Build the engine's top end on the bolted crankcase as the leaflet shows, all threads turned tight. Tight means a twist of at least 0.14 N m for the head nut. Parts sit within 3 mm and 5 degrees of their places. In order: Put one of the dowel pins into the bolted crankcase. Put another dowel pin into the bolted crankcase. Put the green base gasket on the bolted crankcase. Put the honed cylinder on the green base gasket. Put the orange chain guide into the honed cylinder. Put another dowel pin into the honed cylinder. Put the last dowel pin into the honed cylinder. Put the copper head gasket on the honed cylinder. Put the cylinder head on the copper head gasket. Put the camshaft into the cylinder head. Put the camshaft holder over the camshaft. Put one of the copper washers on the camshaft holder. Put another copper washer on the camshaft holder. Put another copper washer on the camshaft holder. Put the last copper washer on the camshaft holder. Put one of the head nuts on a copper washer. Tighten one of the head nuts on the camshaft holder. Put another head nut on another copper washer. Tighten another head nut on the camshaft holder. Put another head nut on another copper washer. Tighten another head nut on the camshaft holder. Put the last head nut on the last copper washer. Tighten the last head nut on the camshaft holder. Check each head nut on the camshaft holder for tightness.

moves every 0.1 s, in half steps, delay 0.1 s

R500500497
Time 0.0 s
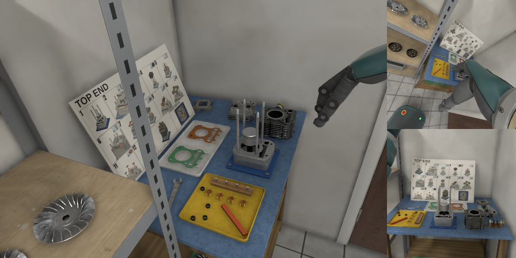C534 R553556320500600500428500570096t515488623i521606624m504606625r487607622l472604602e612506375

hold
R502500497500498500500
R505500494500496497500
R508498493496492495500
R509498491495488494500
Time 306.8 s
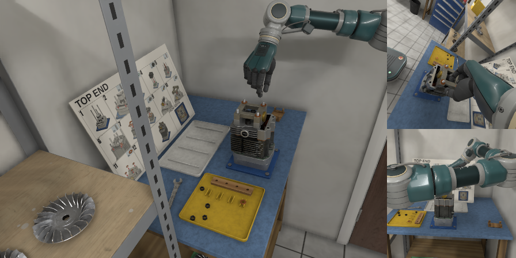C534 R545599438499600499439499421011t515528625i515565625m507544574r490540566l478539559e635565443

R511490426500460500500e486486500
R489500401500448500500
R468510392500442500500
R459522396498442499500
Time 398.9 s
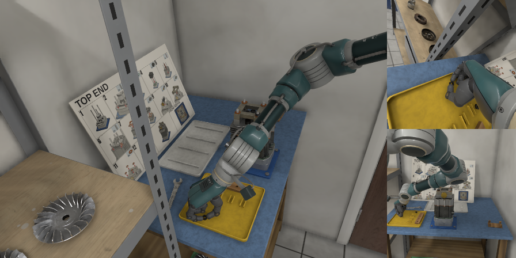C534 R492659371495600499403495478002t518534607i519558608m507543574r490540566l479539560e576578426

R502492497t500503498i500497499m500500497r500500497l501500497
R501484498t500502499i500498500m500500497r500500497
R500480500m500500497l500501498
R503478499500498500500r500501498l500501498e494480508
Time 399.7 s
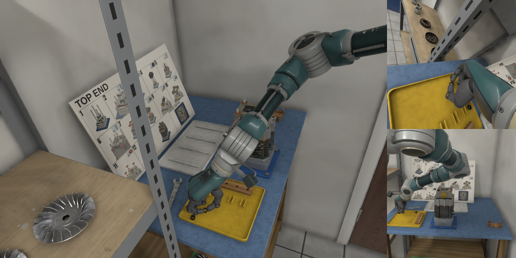C534 R493652373495600498405495468002t517534606i518558608m507544568r490541561l479540555e576570430

R514468519498472499500
R514468519498472499500
R514468522501472498500
R513468523501474498500e496444507
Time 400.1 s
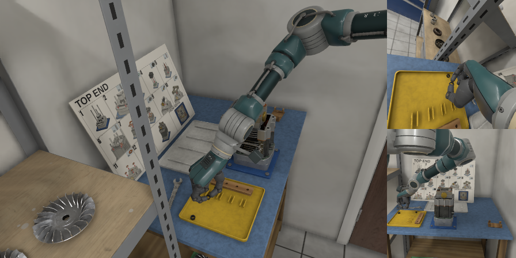C534 R496645378495600497415494448002t518534606i518558608m507544568r490541561l479540555e574555434

R513468521500474500500e523492520
R518470517498472499500e545534530
R518470519498472499500e546540528
R517472521500472500500
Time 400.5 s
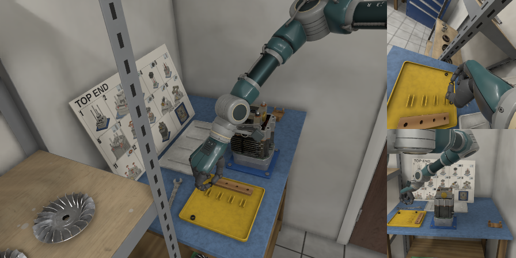C534 R499638383496600497426495433002t517534606i518558608m507544568r490541561l479540555e578549438

R519460529500462500500
R527442547501444498500
R535430559498432499500
R537426563498428499500e506486506
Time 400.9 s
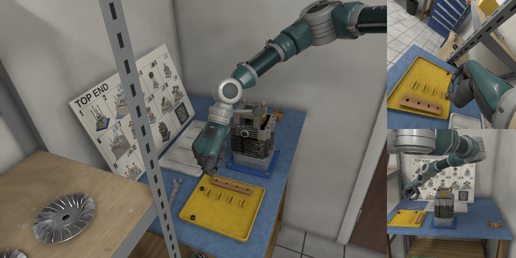C534 R503630391497600496449495414002t518534606i518558608m507544568r490541561l479540555e585554443

R539428564498426499500
R538428566500426500500
R541430568501426498500t501502500i501497499m500500499
R542432571502428497500i501496498r500501499e472468488
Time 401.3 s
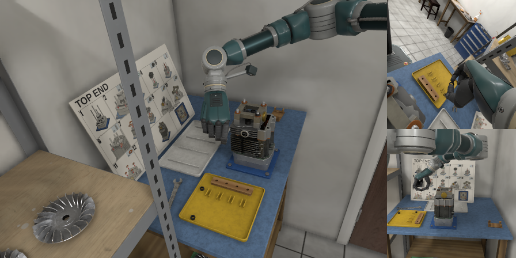C534 R511614405499600494500494400002t517534606i518558608m507544568r490541561l479540555e586551444

R541436573502428497500t501503499l500500499e473464487
R542440574501426498500m500500499e474466488
R546450576501426498500t500504498e482472491
R549464581502428497500r499500499e487470494
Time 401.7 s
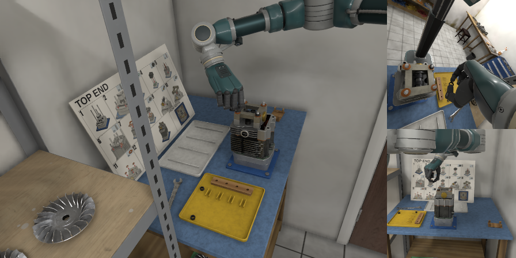C534 R519602419501600494545494411002t518533607i519557607m507544567r490542560l479540554e583544443

R543492569502434497500
R528524545504446498500e486492493
R514536522504462498500e483502489
R504522508504480498500
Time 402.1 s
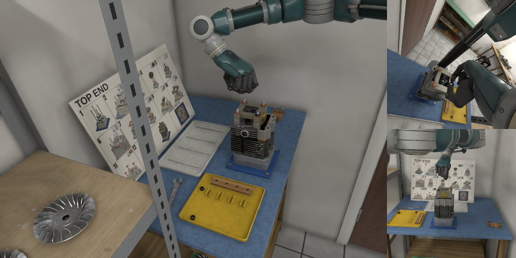C534 R528599435504600495585494447002t518534607i519557607m507544567r490542559l478540554e582540442

R502510501503492499500t500503499i500498499
hold
Rm500500501r500500501
Rl501500501
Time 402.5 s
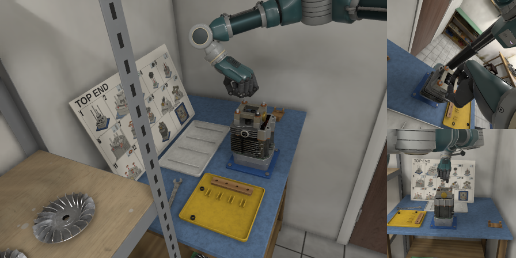C534 R529602436505600497589495455002t518534607i519557607m507544567r490542559l478540554e581540441

hold
hold
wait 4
R511504509
R517510521
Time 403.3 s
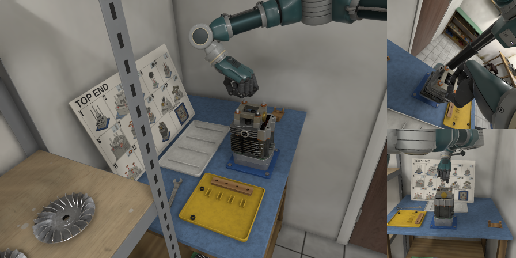C534 R529602436505600497589495455002t518534607i518557607m507544567r490542560l479540555e581540441

R517510521
R511506512
R505506503
R501506498
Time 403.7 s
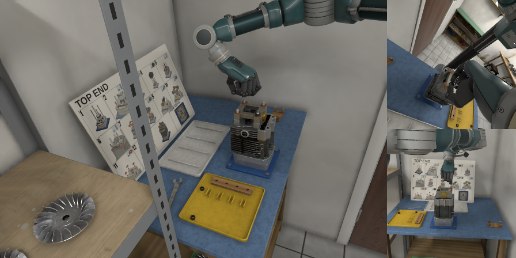C534 R531604441504600497589495455002t518534607i518557607m507544567r490542560l479540555e583541443

R501508496
R502508497
R502508497
R502508497
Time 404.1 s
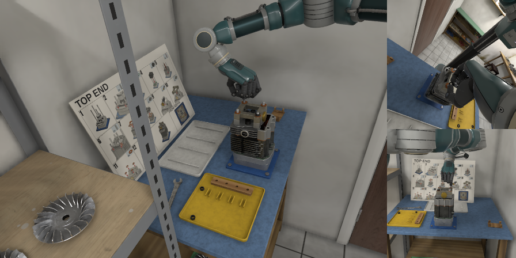C534 R531606441505600497589495455002t518534607i518557607m507544567r490542560l479540555e583542443

R501510496
R502508497
hold
R502504497
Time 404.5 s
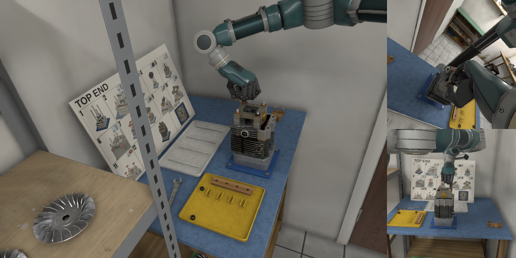C534 R531608441504600497589495455002t518533607i518557607m507544568r490542560l479540555e583543442

hold
hold
R503502495501516498500t500504498
R503502495501534498500m500500499r500500499l500500499e509502504
R503502495500556500500
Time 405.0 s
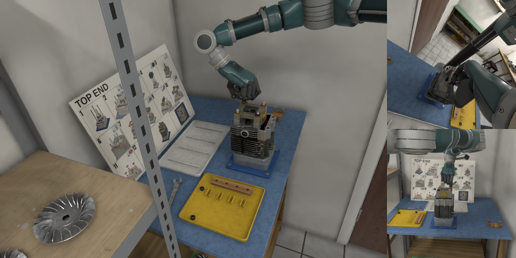C534 R531608441505600497585495448002t518533607i519557607m507544568r490542560l479540555e583543442

R503502495502576501500
R503502495502594501500e557510530
R503502495500606500500
R503502495500612500500e590504538
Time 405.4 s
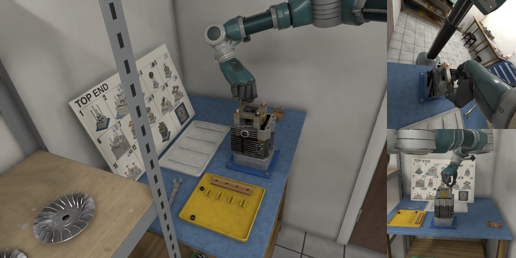C534 R531608441502600496543495410002t517534606i518558607m507544567r490541559l478540554e591544447

R501504496500612500500
R501502496502612501500e608494529
R501502496502612501500
R501502496501610503500
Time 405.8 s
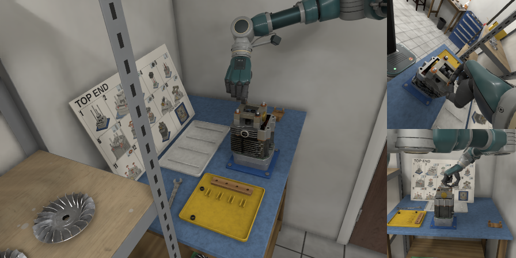C534 R531608441499600496463496407002t517534606i518558608m507544567r490541559l478540554e612544454

R501502498501606503500e588478508
R501502498501590503500
R501500498501572503500
R501500498500560500500
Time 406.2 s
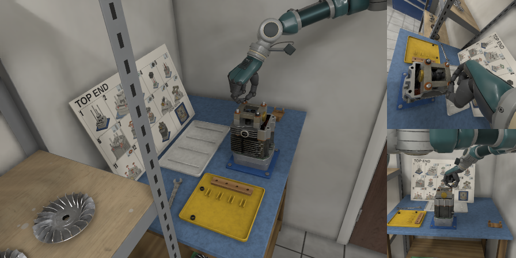C534 R531609441496600498412495453002t517534606i518559608m507544567r490541559l478540554e630540456

R501500498500558500500e518480498
R501500496502558501500
R501500496502556501500e512504501
R501500498500556500500
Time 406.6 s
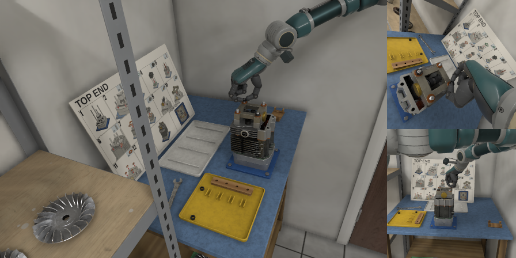C534 R531609441495600500400495493002t517534606i518558608m507544567r490541559l478540554e634536456

R501500498500562500500
R501500498502572501500
R501500498502580501500
R500500500502592501500
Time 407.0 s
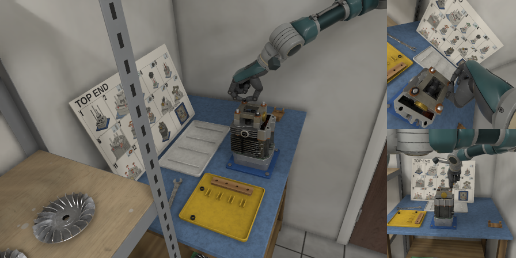C534 R531609441495600502409495540002t518534606i518559608m507544567r490541559l478540554e633539456

R500500500503602499500e415504498
R501500498503604499500
R501500498503600499500e399502486
R503500499501582498500
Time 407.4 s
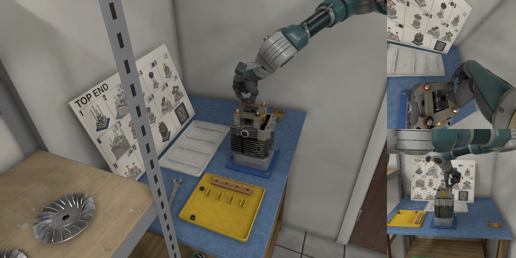C534 R531609442497600505458495591002t518534606i518558608m507544567r490541559l478540554e617540455

R503498499501558498500
R503498499501534498500
Rt502503499i501496498
hold
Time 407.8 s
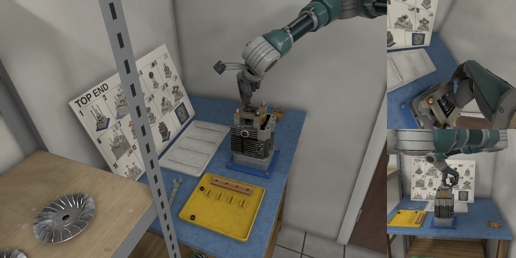C534 R531608442499600506494494600002t518534606i518558608m507544567r490541559l478540554e604541452

R501500498498500499500
Rt500504499i500497499
R501502498498496499500t500502499i500499499
R504502498498492499500t499500500i500501500
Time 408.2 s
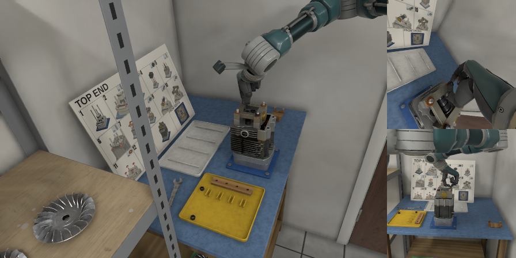C534 R531608442499600506494494600002t518533607i518557608m507544567r490541559l478540554e604541452

R504502498498478499500t500499500
R503502499498462499500t500498500i500502500
R503500499500440500500t500497500i500503500e558490514
R501500498500416500500t500497500
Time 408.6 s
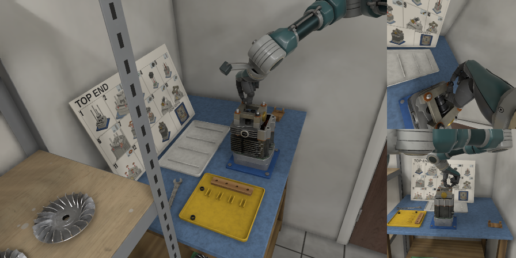C534 R531609442499600505474495596005t519532607i519559608m507544567r490541559l478540554e608541454

R499500497498400499500
R499500497498394499500
R498498496499400502500t499501500i499502500m500500503r500500502l500500502
R498498496498416503500t499502500m500500505r500500503
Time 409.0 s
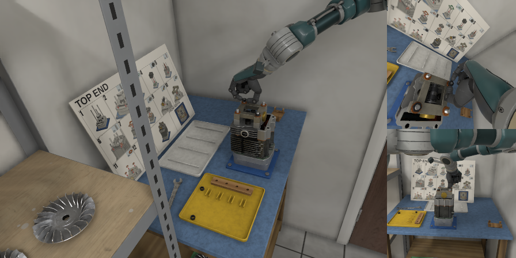C534 R531609442497600503417496555008t519529607i519561608m507544567r490541559l478540554e626540456

R498498496497428501500m500500506r500500503
R498498496497434501500r500500503l500500502
R499498497499438502500
R499498497499442502500m499500502r500500502l500500502
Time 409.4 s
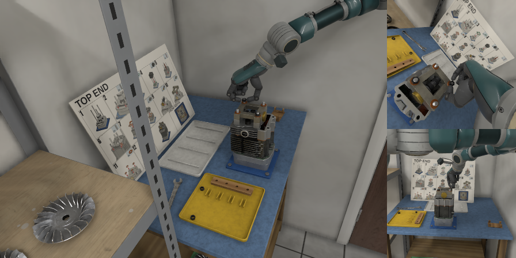C534 R531609442496600501401496512008t518531607i518563608m507544572r490541563l478540556e635539456

R501498496499444502500r500500502
R501498496499444502500
R501500496499440502500r500499501l501500501
R499498494497432501500r500499501
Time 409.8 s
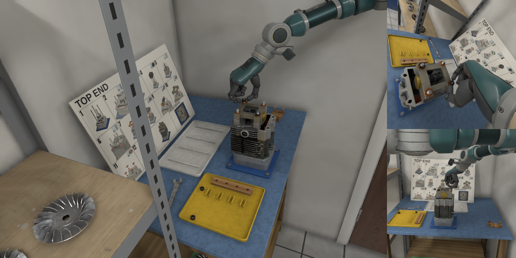C534 R530609442495600499406495465007t518531607i518563608m506544574r490541565l478540558e634539456

R499498494497424501500e446498502
R500498493500416500500l500499501
R499496494500402500500
R503500492498386499500e388514483
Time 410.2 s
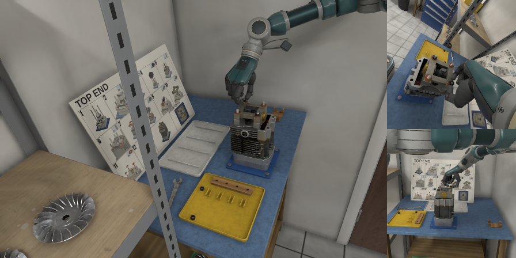C534 R530609442497600496434495425007t518531607i518563608m506544574r490540566l479540559e623540456

R502500494497380501500e376510473
R502498494500380500500
R504500493501380498500
R506498494501382498500e396500455
